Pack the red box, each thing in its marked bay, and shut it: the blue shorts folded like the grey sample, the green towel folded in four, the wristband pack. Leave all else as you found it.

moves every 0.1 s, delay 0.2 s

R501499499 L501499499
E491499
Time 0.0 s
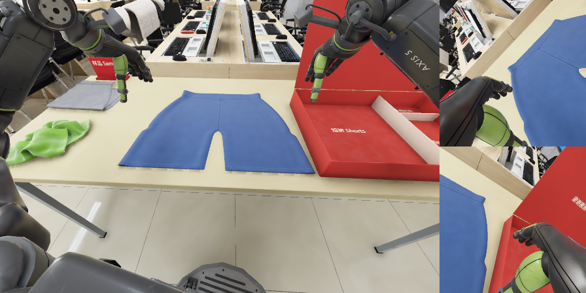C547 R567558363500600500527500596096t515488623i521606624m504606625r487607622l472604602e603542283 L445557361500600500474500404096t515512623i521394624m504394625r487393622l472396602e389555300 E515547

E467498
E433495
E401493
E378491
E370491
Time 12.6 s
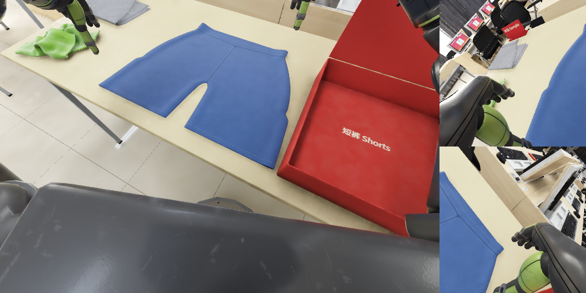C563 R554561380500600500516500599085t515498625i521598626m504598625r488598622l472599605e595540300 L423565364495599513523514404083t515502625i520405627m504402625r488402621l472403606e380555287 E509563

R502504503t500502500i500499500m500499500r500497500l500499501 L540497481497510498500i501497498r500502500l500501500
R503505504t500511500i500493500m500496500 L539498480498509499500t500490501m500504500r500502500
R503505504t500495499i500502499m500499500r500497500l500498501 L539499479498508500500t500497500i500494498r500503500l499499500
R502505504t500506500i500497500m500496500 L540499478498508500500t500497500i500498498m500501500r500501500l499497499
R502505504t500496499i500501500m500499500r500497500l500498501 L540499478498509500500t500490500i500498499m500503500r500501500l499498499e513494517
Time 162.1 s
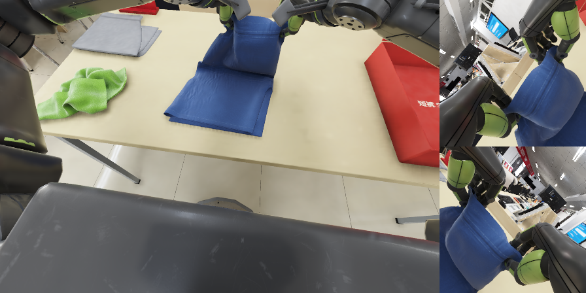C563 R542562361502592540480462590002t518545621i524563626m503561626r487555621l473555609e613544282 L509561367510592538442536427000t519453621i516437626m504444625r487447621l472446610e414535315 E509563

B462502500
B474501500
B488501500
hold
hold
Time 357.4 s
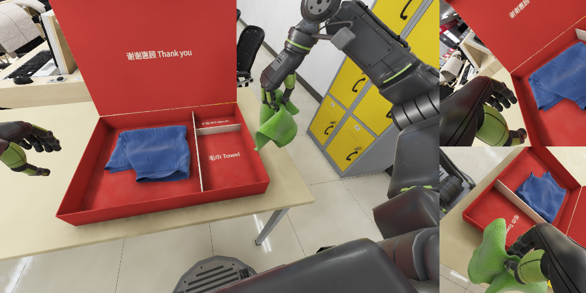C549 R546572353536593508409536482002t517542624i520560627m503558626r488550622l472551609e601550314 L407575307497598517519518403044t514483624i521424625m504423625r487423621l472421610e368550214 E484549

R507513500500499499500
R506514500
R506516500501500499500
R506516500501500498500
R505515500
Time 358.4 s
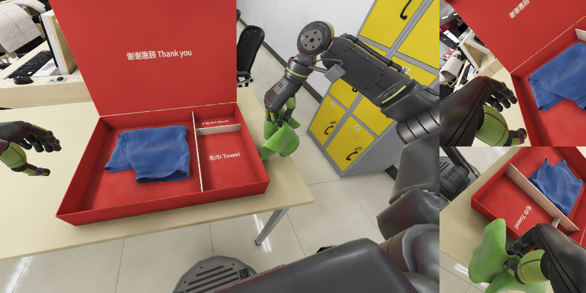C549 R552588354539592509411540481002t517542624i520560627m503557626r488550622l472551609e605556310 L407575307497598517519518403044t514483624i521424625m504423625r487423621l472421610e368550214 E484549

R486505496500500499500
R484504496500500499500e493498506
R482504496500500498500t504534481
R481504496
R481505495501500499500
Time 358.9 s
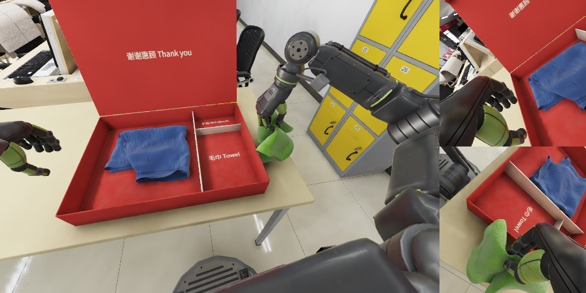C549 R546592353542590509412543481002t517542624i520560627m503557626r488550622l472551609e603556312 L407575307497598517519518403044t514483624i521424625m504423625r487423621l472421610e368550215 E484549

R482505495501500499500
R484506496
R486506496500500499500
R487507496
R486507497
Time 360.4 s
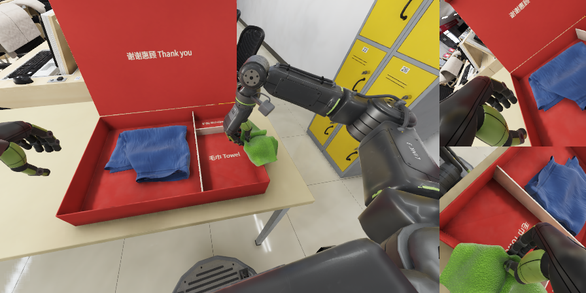C549 R523604349546588510414547481002t517542624i520560627m503557626r488550622l472551609e588561321 L407575307497598517519518403044t514483624i521424625m504423625r487423621l472421610e369550214 E484549

hold
hold
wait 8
R500502499
R500506499500500502500
R499511499499501503500
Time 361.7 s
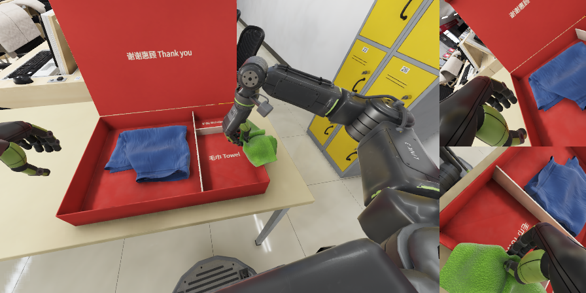C549 R522604349546588510414547481002t517542624i520560627m503557626r488550622l472551609e588562322 L407575307497598517519518403044t514483624i521424625m504423625r487423621l472421610e369550215 E484549

R499514499499501503500
R499515499499500503500
R499515499499500504500
R499514499499500504500
R499514499500500504500
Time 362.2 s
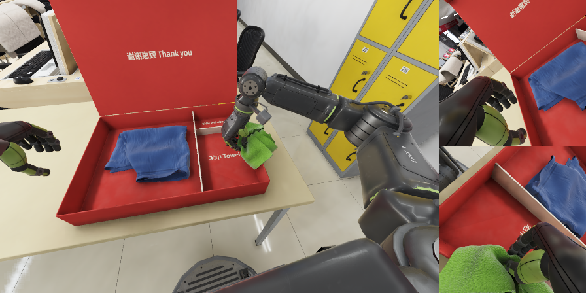C549 R521611348541591509411542481002t517542624i520560627m503558626r488550622l472551609e589565321 L407575307497598517519518403044t514483624i521424625m504423625r487423621l472421610e369550215 E484549

R498514499500500505500
R497515498499500505500
R497514499499500504500e502504498
R497513499499500504500
R498509499
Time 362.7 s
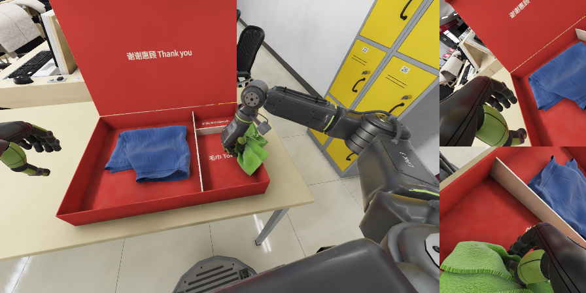C549 R520619348535593507409536480002t517542623i520560627m503558626r488550622l472551609e590570319 L407575307497598517519518403044t514483624i521424625m504423625r487423621l472421610e369550214 E484549

R499507498500500502500
R499504499500500502500
hold
hold
hold
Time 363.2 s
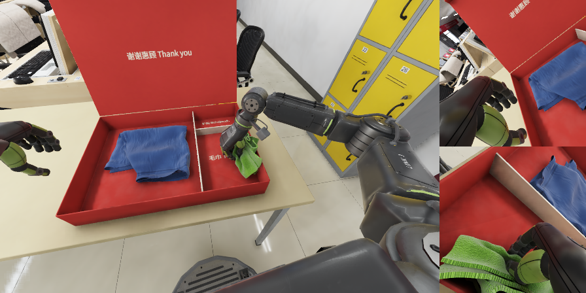C549 R518624348531595507407531480002t517542623i520560627m503558627r488550622l472551609e591571318 L407575307497598517519518403044t514483624i521424625m504423625r487423621l472421610e369550215 E484549

hold
R500499499 L503499499499502500500
R498497498 L506498498499505500500
R496495498 L509497498499507500500
R495493498499500501500 L512497497498509500500
R495490498499500502500 L515496496497512500500
R494488498 L517495496497514500500
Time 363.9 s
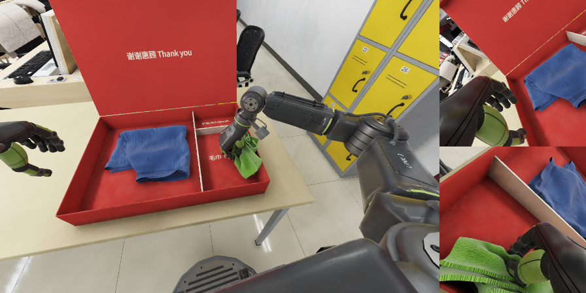C549 R517622347530595506407531480002t517542623i520560627m503558627r488550622l472551609e590571318 L410575306498599516511516402044t514483624i521424625m504423625r487423621l472421610e368549215 E484549

R494487498500500502500 L519495496497514500500
R494486498 L519495496496514500500
R495485499500501502500 L520495497497514500500
R494484499500501502500 L521495498498515500500
R494482499499500502500 L522494498499515500500
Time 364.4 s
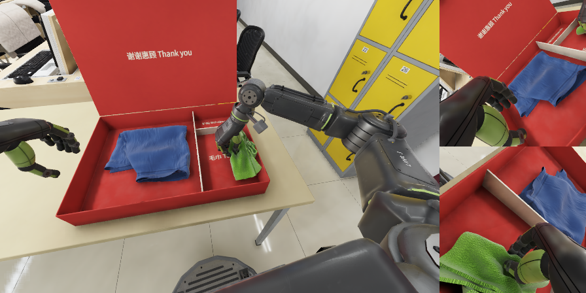C549 R513616347527596506406528480002t517542623i520560627m503558627r488550622l472551609e589570319 L419573304501600509485509401044t514483624i521424625m504423625r487423621l472421610e368549218 E484549

R494481500499500502500 L522494498499514500500
R495480501500500502500 L522494499499514501500
R495479502500500502500 L523493499499514501500
R494478502500500502500 L524493499499514500500
R494478503500500502500 L524494499499515500500
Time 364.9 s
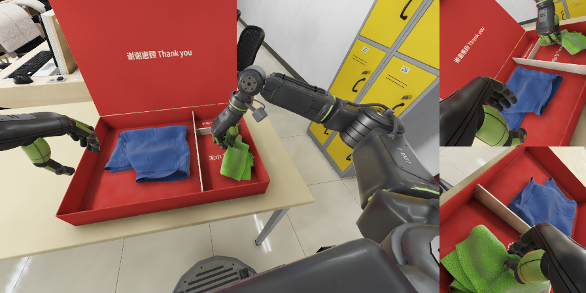C549 R510607347524597505405524480002t517542623i520560627m503558627r488550622l472551609e587567321 L431571304502600506459506409044t514483624i521424625m504423625r487423621l472421610e369547226 E484549

R495479502499500502500 L524495499499515500500e504494520
R495478502499500502500 L524495500499514501500e505493522
R495479502500500502500 L524495500499514501500e506494523
R496479502500500502500 L524496499499515500500
R496479503500500503500 L523495500499515500500
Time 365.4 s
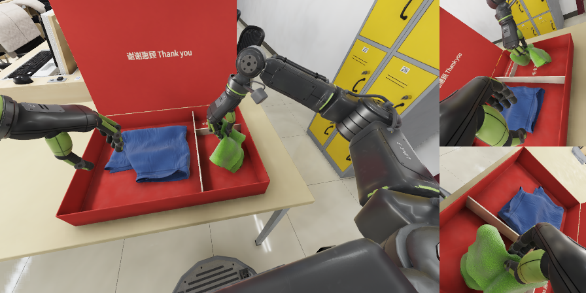C549 R506596349520598504404521480002t517542623i520560627m503558627r488550622l472551609e584563323 L444568303502600503436503423044t514483624i521424625m504423625r487423621l472421610e371544237 E484549

R495478503499500503500e495489503 L524495500499514501500
R496479502499500502500 L524496501500514501500
R497479503500500502500 L524496501500514500500
R497481503500500502500 L521497501499513500500
R497484502500500502500 L518498500500510501500
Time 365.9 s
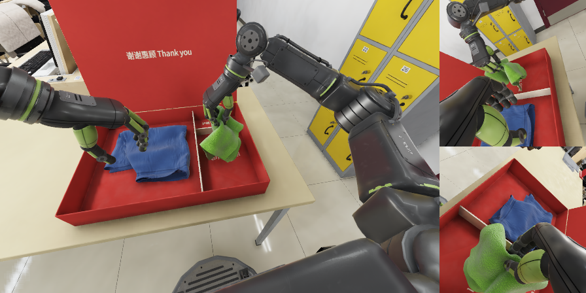C549 R504585350516599503404517479002t517542623i520560627m503558627r488550622l472551609e581558325 L455566304501600501419501442044t514483624i521424625m504423625r487423621l472421610e375542250 E484549

R498488501r500499500 L513498500500507500500
R499491500500500501500 L509498500500505500500
R499495499 L504499499500503500500
hold
Rr500499499 L500499499
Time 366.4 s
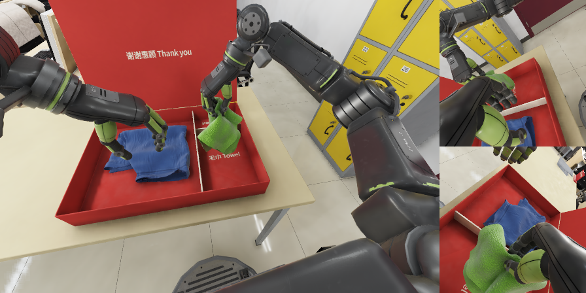C549 R502578352513599503403514479002t517542623i520560627m503558627r488550622l472551609e579555325 L463565304500600500410500457044t514483624i521424625m504423625r487423621l472421610e379542259 E484549

hold
hold
hold
hold
L499499498
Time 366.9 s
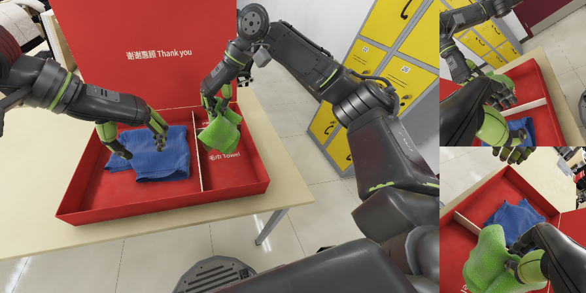C549 R502578352513599503403514479002t517542623i520560627m503558627r487549622l472551609e578555325 L463565304500600500409500458044t514483624i521424625m504423625r487423621l472421610e380542260 E484549

hold
hold
hold
hold
hold
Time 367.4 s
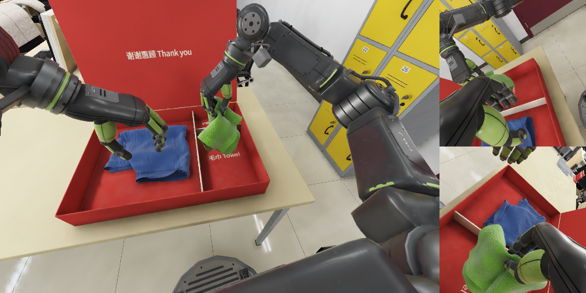C549 R502578352513599503403514479002t517542623i520560627m503558627r487549622l472551609e578555325 L463565304500600500409500458044t514483624i521424625m504423625r487423621l472421610e379542259 E484549

hold
hold
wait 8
R500498499500499500500 L503500500501501500500t501501500i500499500m500499500r500499500l500499500
R500498499500498500500 L506500502502503501500t501502500i500498500m500498500r500498500l500498500
R500499499500497500500 L509500503503506501500
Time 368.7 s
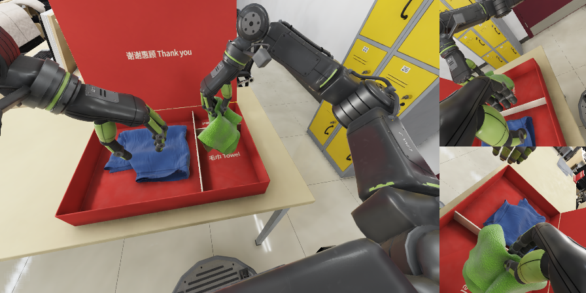C549 R502578352513599503403514479002t517542623i520560627m503558627r487549622l472551609e578555325 L463565304500600500409500458044t514483624i521424625m504423625r487423621l472421610e379542259 E484549

R501499499500495500500 L512499505504508501500t500503500i500497500m500497500r500497500l500497499
R501499499500494500500 L515500506505510501500
R500498499500493500500 L516501507506511501500t500504500i500497500m500497500r500497500l500497500e510498514
R500498499500493500500 L516502508506511501500
R500498499500493501500 L516502508507511501500t500503500i500497500m500497500r500497500l500498500
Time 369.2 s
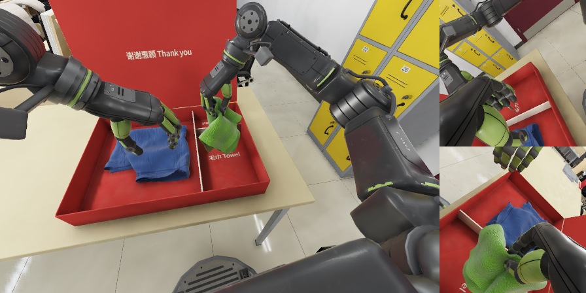C549 R502578352514599504405514471002t517542623i520560627m503558627r487549622l472551609e577555326 L469566307499600507404501471051t515486624i521420625m504420626r487420621l472417609e383542265 E484549

R500499498500493500500 L516503509507511501500t500502500l500498500
R500499498500493500500 L516502510506511501500t500502500i500497500m500498500r500497500l500498500
R500498499501493500500 L516503510506511501500
R500498499500493500500 L516503510507511500500
R500498498500493500500 L515504510507511500500
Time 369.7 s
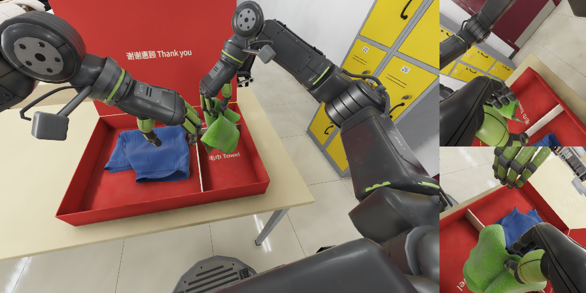C549 R502578352513599505410514460002t517542623i520560627m503558627r488549622l472551609e575555327 L477568313499598517401501490058t515489624i521417625m504416625r487416621l472414609e389543273 E484549

R500499499500493500500 L515505511508511499500
R500499499500493500500 L515506512508510499500
R500499499500493500500 L514507513507510499500
R500499498500493500500 L514508514507511499500
R500498498500493500500 L514508514508511499500
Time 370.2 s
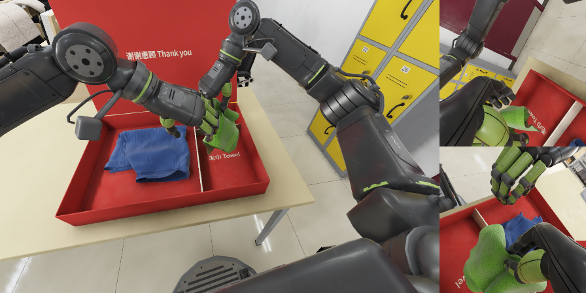C549 R502578352512599507416514447002t518542623i520561627m503558627r488549622l472551609e572555327 L487571321505595531401501513059t515490624i521416625m504416625r487415621l472414609e396547280 E484549

R500498499500493500500 L512507513507509499500
R500499499501494500500 L510506510505507499500
R500499499501496500500 L507504507504505499500
R500499498500498500500 L504502505503504499500
L502501502
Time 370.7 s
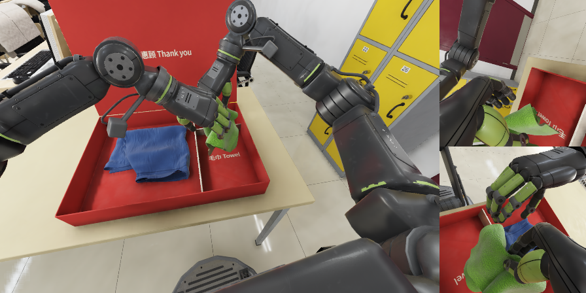C549 R502578352511599509423514437001t518543623i519561627m503558627r488549622l472551609e570555328 L493575328513591540405500530059t515490624i521416625m504416625r487415621l472414609e402552285 E484549

hold
hold
hold
hold
hold
R499498499 L499498499
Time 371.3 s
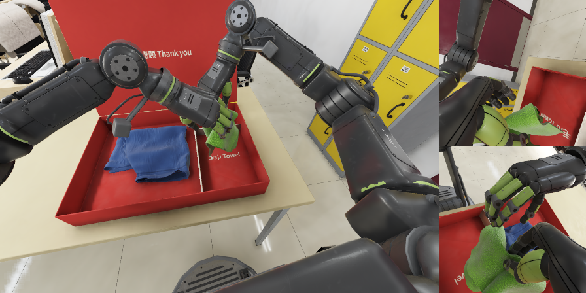C549 R502578351511599509424514437001t518543623i519561627m503558627r488549622l472551609e569555328 L494576329514590541405500532059t515490624i521416625m504416625r487415621l472414609e403554286 E484549

hold
R499499499
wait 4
L499499499
L499500499501501499500
L498500500501502498500
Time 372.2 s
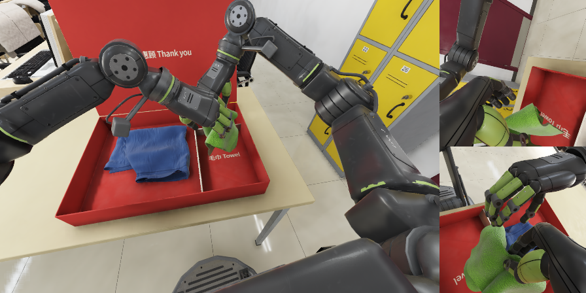C549 R502578352511599509424514437001t518543623i519561627m503558627r488549622l472551609e569555328 L494575329514590541405500532059t515490624i521416625m504416625r487415621l472414609e403553286 E484549

L498500500500503498500
L497500500500504498500
L498501501500504497500e499505499
L497501502500504497500
L497502501500504497500
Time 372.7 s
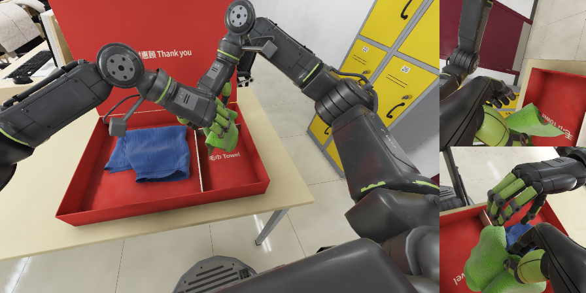C549 R502578352511599509424514437001t518543623i519561627m503558627r488549622l472551609e569555328 L494576330519589541407503536059t515490624i521416625m504416625r487415621l472414609e402556285 E484549

L498503501500504497500
L498503501500504498500
L498503501500504498500
L498503501500504497500
L498504502500504497500
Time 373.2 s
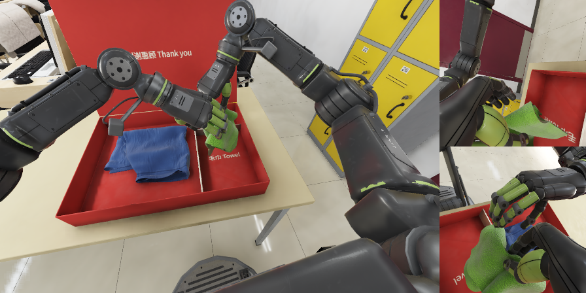C549 R502578352511599509424514437001t518543623i519561627m503558627r488549622l472551609e569555328 L493578331527588539411508544059t515490624i521416625m504416625r487415621l472414609e402560285 E484549

L499504502500504497500
L499505502500504497500
L498505502500504498500
L498505502500504498500
L499505501501504497500
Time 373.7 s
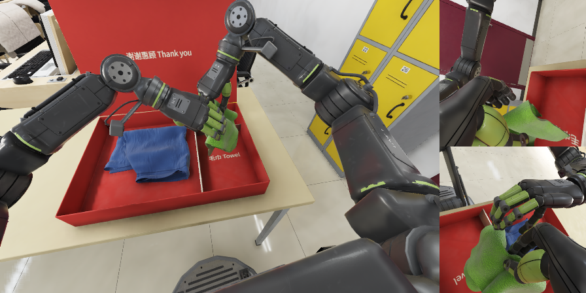C549 R502578352511599509424514437001t518543623i519561627m503558627r488549622l472551609e569555328 L492580333535587536415513551059t515490624i521416625m504416625r487415621l472414609e403564284 E484549

L499505502500504497500
L499506502500504497500i500501500r501501500
L499506502
L500507502500501499500t500499500r500502500l500501500
L502508502t500494500i500503500m500502500
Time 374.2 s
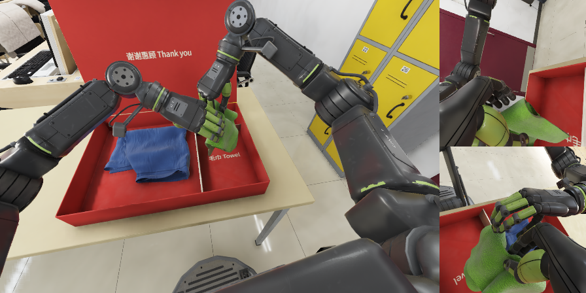C549 R502578352511599509424514437001t518543623i519561627m503558627r488549622l472551609e569555328 L492584334542585533420517557059t515490624i521416625m504416625r487415621l472414609e404569285 E484549

L504510503t500499500i500501500m501500500r500502500l500502500
L506511503t500494500i500504500m500502500r500506500l500506500
L507512504t500501500i499500500m500501500r500503500l500503500
L507511503t500496500i500502500m500502500r500504500l500504500e506501504
L506509502t500500499m500501500r500501500l500501500e505501503
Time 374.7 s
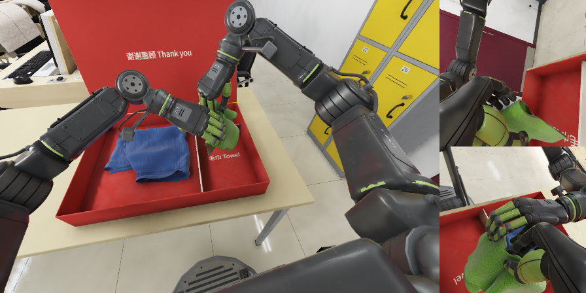C549 R502578352511599509424514437001t518543623i519561627m503558627r488549622l472551609e569555328 L494589336542585532420518558052t515486624i521419625m504417625r487420621l472418609e407572285 E484549

L504506501t500501500i500501500m500502500r500498500l500498500
L502504501
L501501500
hold
hold
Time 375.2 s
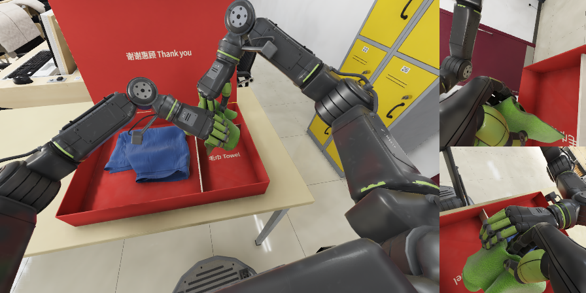C549 R502578352511599509424514437001t518543623i519561627m503558627r488549622l472551609e569555328 L497594338542585532420518557052t515487624i521420625m504420626r487419621l472417609e409573286 E484549

hold
hold
L499499499
hold
hold
hold
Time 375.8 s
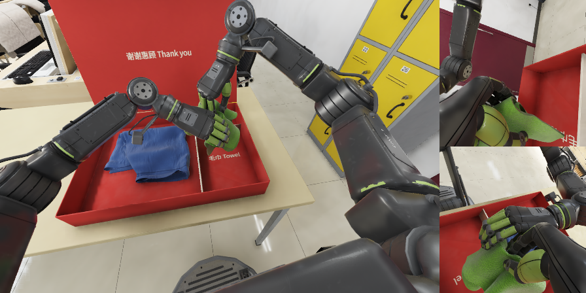C549 R502578352511599509424514437001t518543623i519561627m503558627r488549622l472551609e569555328 L497594338542585532420518557052t515487624i521420625m504420626r487419621l472417609e409573286 E484549

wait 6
L500499499t500496500i500502500m500501500r500506500l500506500
Lt501492499i500504500m500503499
L501500499t500496500i500502500m500502500r500506500l500505500
Lt500492499i500505500m500504500r500504500l500503500
Lt500499500i500501500m500501500l500503500
L500500499t500495500i500503500m500502500r500502500
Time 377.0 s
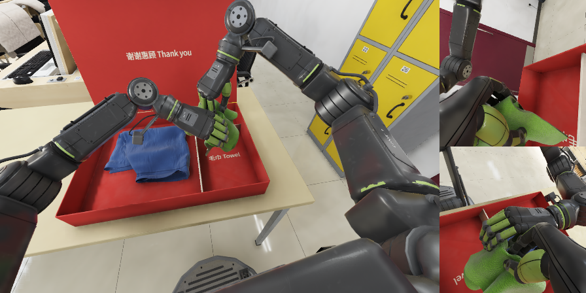C549 R502578352511599509424514437001t518543623i519561627m503558627r488549622l472551609e569555328 L497594338542585532420518557044t516481624i521423625m504422625r487425622l472423609e409573286 E484549

L501500499t500494499i500504499m500503499r500503500l500503500
Lt500496500i500503500m500502500
Li500502500m500502500r500503500l500503500
Lt500501500
Lt500502500r500499500l501500500
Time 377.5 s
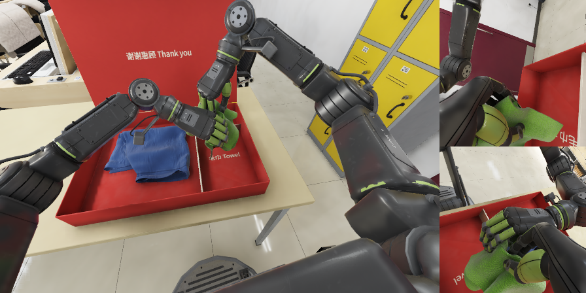C549 R502578352511599509424514437001t518543623i519561627m503558627r488549622l472551609e569555328 L497594338542585532420518557032t515474623i521428625m504426625r487429621l472427609e409573286 E484549

Lt500504500i500498500m500499500r500496500l500497500
Lt500506500i500497500r500494500l500495500
L500500499t500504500i500499500m500500501r500497500l500497500
Lm500501500
Lt500500501i500499501m500501500r500502500l500502500
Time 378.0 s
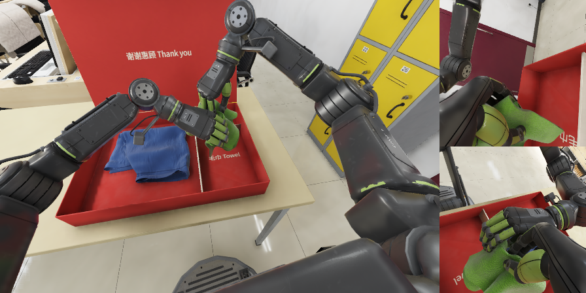C549 R502578352511599509424514437001t518543623i519561627m503558627r488549622l472551609e569555328 L497594338542585532420518557038t515479624i521426625m504425625r487426622l472424609e409573286 E484549

Lt500493500i500503500m500502499r500505500l500505500
L500499498t501485498i500507499m500503499
Lt501483496i500509498m500505499r500504500l500504500
Lt501490498r500504500l500504500
Lt500498500i500502500
Lt499504502i500499501r500501500l500501500
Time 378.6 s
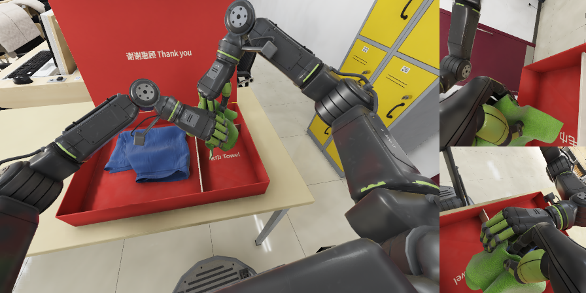C549 R502578352511599509424514437001t518543623i519561627m503558627r488549622l472551609e569555328 L498595338542585532420518557026t516471623i521431625m504428625r487430622l472428609e409574286 E484549

L500499499t499508502i500497501m500499501r500498500l500498500
Lt499510502i500496501m500498501r500496500l500496500
hold
hold
Lt500495500i500505500m500505500r500505500l500505500
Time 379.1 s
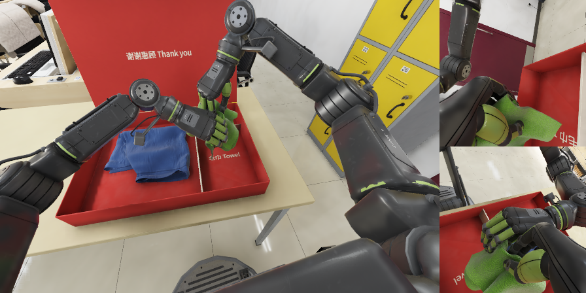C549 R502578352511599509424514437001t518543623i519561627m503558627r488549622l472551609e569555328 L498595338542585532420518557026t515472624i521431625m504430625r487431622l472429610e410574286 E484549

Lr500505500l500505500
Li500505500m500505500r500505500l500505500
Lt500496500i500505500m500505500r500505500l501506500
Lt500496500i500505500m500505500r500505500l500506500
Li500505500m500505500r500505500l500506500
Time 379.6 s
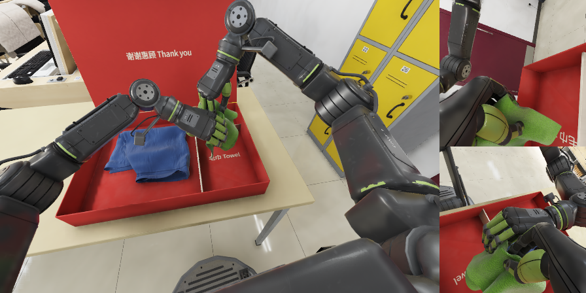C549 R502578352511599509424514437001t518543623i519561627m503558627r488549622l472551609e569555328 L498595338542585532420518557020t515470624i521435625m504435625r487435622l472432610e410574286 E484549

Lt500496500i500506500m500505500r500505500l500506500
Lt500495500i500506500m500505500r500505500l500507499
Lt500494500i500506500m500505500r500505500l500507499
Lt500492499i500507499m500506499r500505500l500507500
Lt500496499i500508499m500506499r500505500
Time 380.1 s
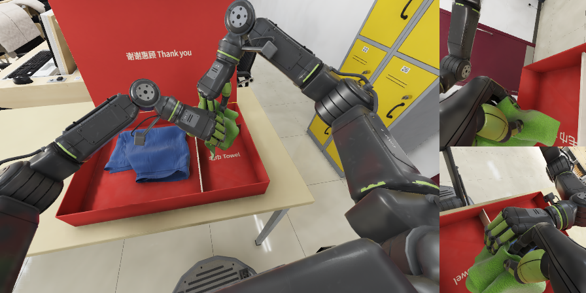C549 R502578352511599509424514437001t518543623i519561627m503558627r488549622l472551609e569555328 L498595338542585532420518558012t515468625i521441626m504441626r487441622l472439610e410574286 E484549

L499499499500500500500i500509498m500507499r500506500l500506500
Li500503498m500507499r500506500l501501499
Li500501499m500507499r500505499
R500498498500499500500 Lt501491498i499504499m500502499l501502499
Lt502477493i499512496m501505496l500502499
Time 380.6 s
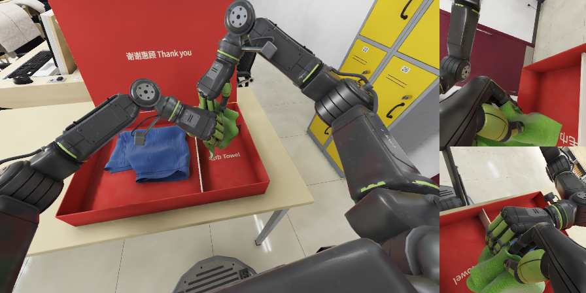C549 R502578352511599509424514437001t518543623i519561627m503558627r488549622l472551609e569555328 L498594338542585532420518558009t514471626i521447626m504446626r487449622l472446610e410573287 E484549

Lt504464485i498520492m501509494
Lt506455478i498523489m501512493l500502499
Lt506457479
Lm502512494
hold
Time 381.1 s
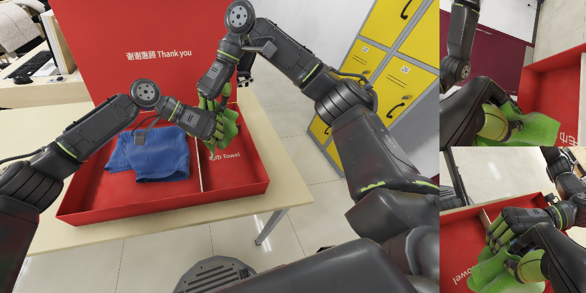C549 R501578352510599509424514436001t518543623i519561627m503558627r488549622l472551609e569555328 L498595338542585532420517558005t514468625i521448626m503447626r487451622l473446609e410573287 E484549

Lt506458479i498523489
Lm503513494
hold
Lt506457479r502506497
hold
hold
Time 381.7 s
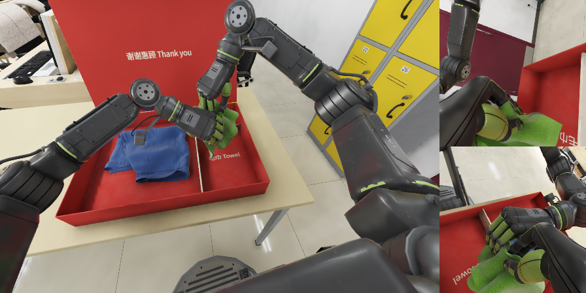C549 R501578352510599509424514436001t518543623i519561627m503558627r488549622l472551609e569555328 L498595338542585532420517558005t515468625i522448626m504447626r487451622l473446609e410573287 E484549

hold
hold
hold
hold
hold
